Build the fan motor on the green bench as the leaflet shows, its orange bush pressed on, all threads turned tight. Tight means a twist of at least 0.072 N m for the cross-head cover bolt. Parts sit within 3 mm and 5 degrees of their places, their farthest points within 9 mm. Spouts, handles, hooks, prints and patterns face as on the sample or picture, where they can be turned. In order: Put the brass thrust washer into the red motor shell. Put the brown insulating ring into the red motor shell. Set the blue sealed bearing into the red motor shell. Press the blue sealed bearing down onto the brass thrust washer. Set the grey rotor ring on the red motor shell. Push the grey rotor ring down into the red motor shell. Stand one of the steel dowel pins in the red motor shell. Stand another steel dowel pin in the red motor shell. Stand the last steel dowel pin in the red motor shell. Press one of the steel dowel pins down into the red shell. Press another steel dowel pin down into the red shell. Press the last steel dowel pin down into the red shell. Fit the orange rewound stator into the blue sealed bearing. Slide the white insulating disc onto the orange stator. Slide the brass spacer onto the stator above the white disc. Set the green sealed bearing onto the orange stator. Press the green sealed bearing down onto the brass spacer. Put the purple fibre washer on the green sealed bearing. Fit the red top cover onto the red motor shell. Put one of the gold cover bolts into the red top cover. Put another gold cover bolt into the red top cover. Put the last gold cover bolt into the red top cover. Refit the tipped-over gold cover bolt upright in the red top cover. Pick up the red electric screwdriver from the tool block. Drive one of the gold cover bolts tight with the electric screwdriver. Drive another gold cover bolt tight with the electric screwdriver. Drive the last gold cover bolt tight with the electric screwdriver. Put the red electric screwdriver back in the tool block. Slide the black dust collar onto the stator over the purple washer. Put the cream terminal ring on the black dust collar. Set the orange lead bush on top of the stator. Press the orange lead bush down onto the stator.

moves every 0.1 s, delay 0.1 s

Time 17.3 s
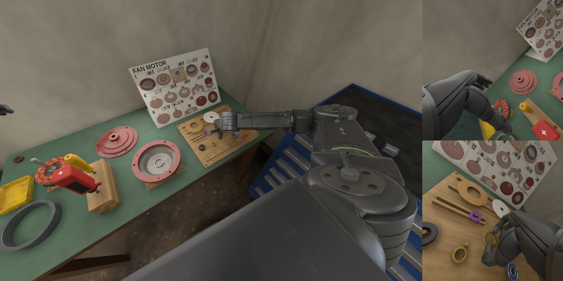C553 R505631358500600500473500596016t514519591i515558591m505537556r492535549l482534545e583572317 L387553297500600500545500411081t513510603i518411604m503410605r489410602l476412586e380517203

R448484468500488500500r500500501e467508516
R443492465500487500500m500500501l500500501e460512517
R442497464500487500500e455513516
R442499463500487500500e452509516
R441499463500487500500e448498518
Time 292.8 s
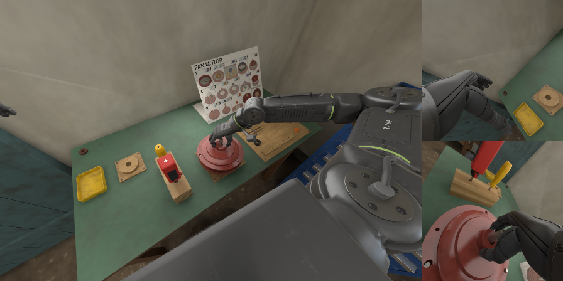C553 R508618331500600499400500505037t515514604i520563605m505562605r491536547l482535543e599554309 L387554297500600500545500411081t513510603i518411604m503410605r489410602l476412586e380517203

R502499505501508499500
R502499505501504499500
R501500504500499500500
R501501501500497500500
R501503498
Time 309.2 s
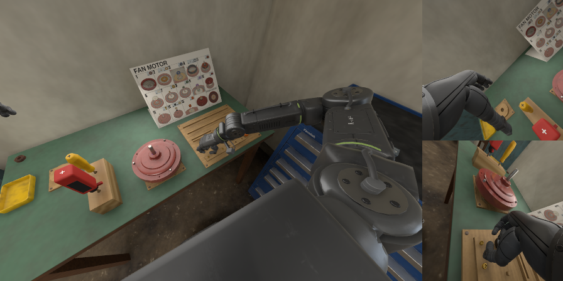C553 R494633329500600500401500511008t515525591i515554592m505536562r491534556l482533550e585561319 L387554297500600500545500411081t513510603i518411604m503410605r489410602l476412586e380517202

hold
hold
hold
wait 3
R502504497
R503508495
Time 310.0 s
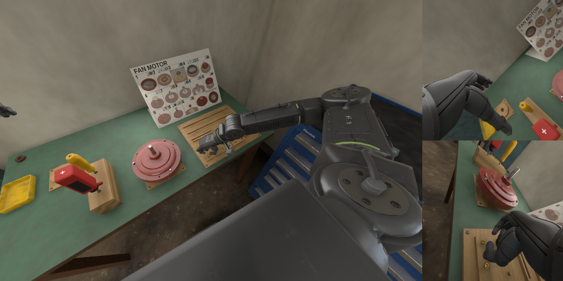C553 R494634329500600500401500512008t515525591i515554592m505536563r491534556l482533551e585561319 L387554297500600500545500411081t513510603i518411604m503410605r489410602l476412586e380517202

R504510495
R503511496
R501509498
R500507498
R500504499
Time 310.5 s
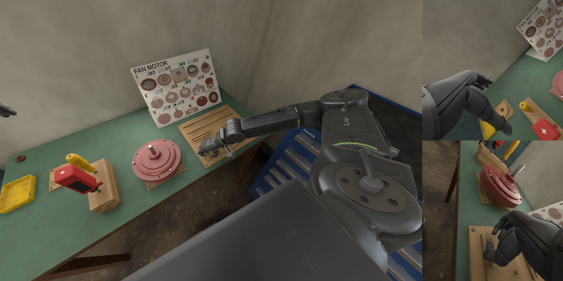C553 R495638328500600500401500512008t515525591i515554592m505536563r491534556l482533551e585563319 L387554297500600500545500411081t513510603i518411604m503410605r489410602l476412586e380517202

hold
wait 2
Rt500503500i500497500
Rt500505500i500495500
Ri500495500
Ri501495500
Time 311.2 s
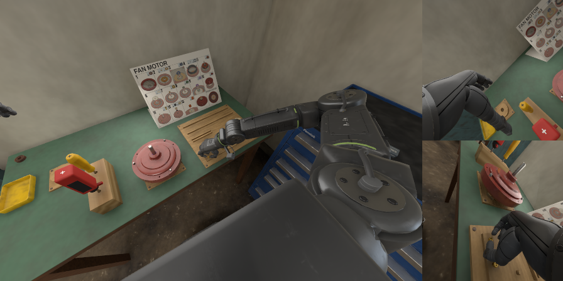C553 R495639328500600500401500512003t515528591i515551592m505536563r491534556l482533551e585563319 L387554297500600500545500411081t513510603i518411604m503410605r489410602l476412586e380517202

Rt500502500i501495500
Ri501495500
Rt500499499i500499499
R501500499t500501498i500498498m500500498r500500498l501500498
Rm500500497
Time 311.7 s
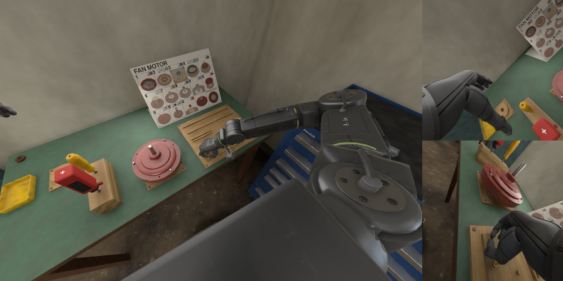C553 R495639328500600500401500511000t514529590i516547592m505536562r491534556l482533550e585563319 L387554297500600500545500411081t513510603i518411604m503410605r489410602l476412586e380517203

Rt500503499i500497499r500500497
Rm500500497l500500498
Rt501503499r500500498l500500498
Rm500500498r500500498
Rm500500498l500501498
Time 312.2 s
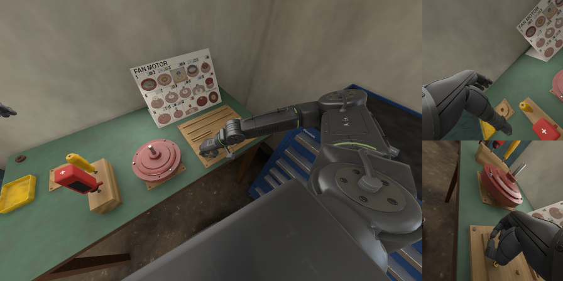C553 R495638328500600500401500511000t514529590i516546591m505536558r492533552l482533547e585563319 L387554297500600500545500411081t513510603i518411604m503410605r489410602l476412586e380517203

hold
R500496499
R500487499500501501500r500501499
R498478500500505501500
R495470501500512500500
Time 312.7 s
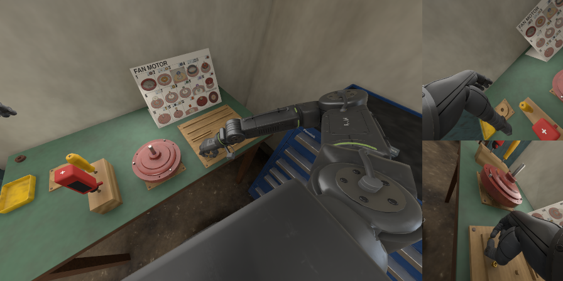C553 R495636328500600500401500512000t515530590i516546592m505536557r492534551l482534546e586562318 L387554297500600500545500411081t513510603i518411604m503410605r489410602l476412586e380517202

R488469503500518500500t500502499
R477474505500521500500
R468481508500523500500
R463486509500523500500
R461490510500523501500e460509519
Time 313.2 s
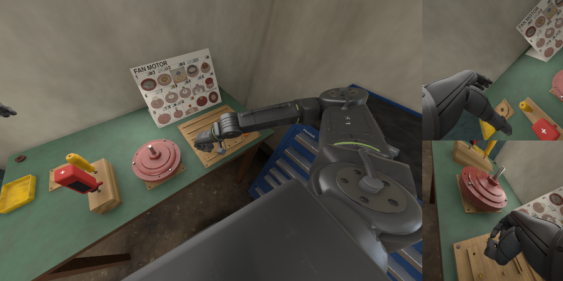C553 R485626330501600499409501540000t515529590i516546592m505536557r492534551l482534546e579563322 L387554297500600500545500411081t513510603i518411604m503410605r489410602l476412586e380517203

R461491510501523501500
R461492510501523501500
R461493510501523500500
R461494509500523500500
R462495509500522500500t500503499
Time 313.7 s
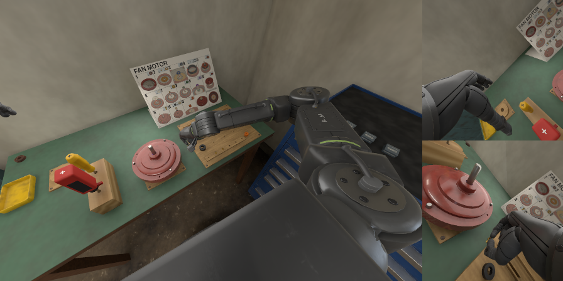C553 R471623335500600500424500565000t515529590i516546592m505536557r492534551l482534546e561567329 L387554297500600500545500411081t513510603i518411604m503410605r489410602l476412586e380517202

R464496508501521501500
R469498507501518500500e456504504
R475500506501513500500e466496504
R483503504e475493503
R490504503e485494502
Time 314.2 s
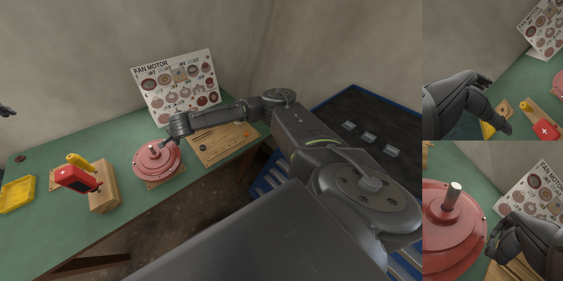C553 R457622338500600500444500583000t515530590i516546592m505536557r492534551l482534546e545568331 L387554297500600500545500411081t513510603i518411604m503410605r489410602l476412586e380517202

hold
R499501500
hold
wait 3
R502500500
hold
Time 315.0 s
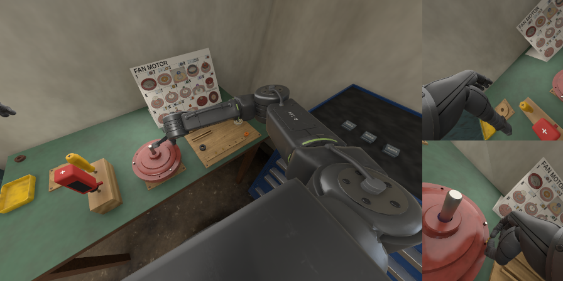C553 R455623339500600500445500583000t515530590i516546592m505536557r492534551l482534546e543567331 L387554297500600500545500411081t513510603i518411604m503410605r489410602l476412586e380517202

hold
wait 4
R502501499
R502502499
R502503499
R502503499
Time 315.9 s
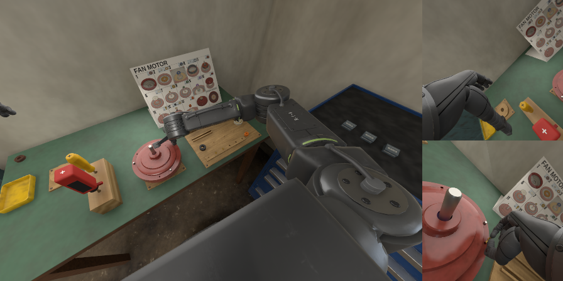C553 R456624339500600500445500583000t515530590i516546592m505536557r492534551l482534546e543567331 L387554297500600500545500411081t513510603i518411604m503410605r489410602l476412586e380517202

hold
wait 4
R501500500
hold
R501501499
R501501499
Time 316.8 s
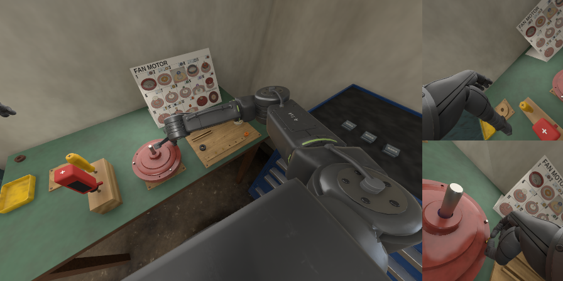C553 R456625339500600500445500583000t515530590i516546592m505536557r492534551l482534546e543568331 L387554297500600500545500411081t513510603i518411604m503410605r489410602l476412586e380517202

R501502499
hold
hold
hold
hold
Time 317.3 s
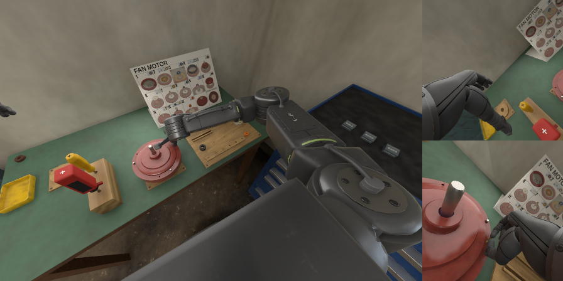C553 R456626339500600500445500583000t515530590i516546592m505536557r492534551l482534546e543568331 L387554297500600500545500411081t513510603i518411604m503410605r489410602l476412586e380517202

R501500500
hold
R501501500
R501501499
R501501499
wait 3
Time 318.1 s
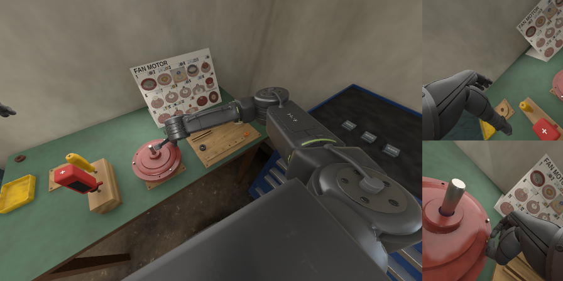C553 R456626339500600500445500583000t515530590i516546592m505536557r492534551l482534546e543569330 L387554297500600500545500411081t513510603i518411604m503410605r489410602l476412586e380517202

Rt500501500i500498499
Rt500501500i500499500
Rt500499500i500501500
Rt500498500i500502500
Rt500497500i500503500
Rt500494500i499508500m500500502r500500502l500500501
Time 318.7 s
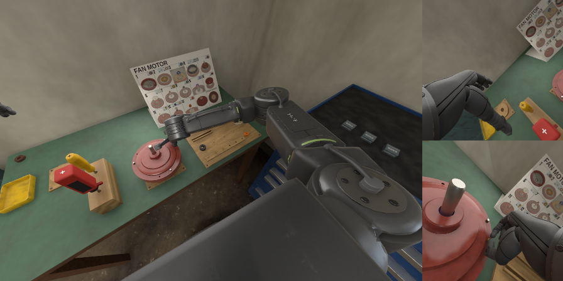C553 R456626339500600500445500583001t515528590i516547592m505536557r492534551l482534546e543569330 L387554297500600500545500411081t513510603i518411604m503410605r489410602l476412586e380517202

Rt500497500m500500504r500499502l500500502
Rt500498500i499505500m500500505r500499503
hold
Rr500500502l500500501
Rl500500501
